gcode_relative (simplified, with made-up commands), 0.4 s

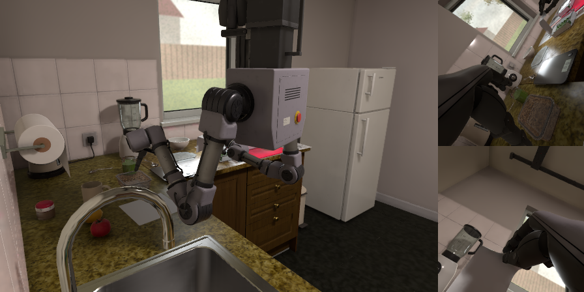R 518 -281 201, 98 -1 -21, 21 0 98, 0, tips 15 39 125, 21 51 126, 5 48 126, -11 40 62, -27 38 57. L 499 195 184, 51 -12 -85, -53 74 -42, 96, tips 15 12 123, 26 -105 124, 5 -106 125, -16 -106 122, -40 -102 103. Base. Camera -479 923 570, 58 -77 -27, -80 -61 0

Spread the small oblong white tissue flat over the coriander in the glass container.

M100 (base) 44.1 -3.1 -9.5
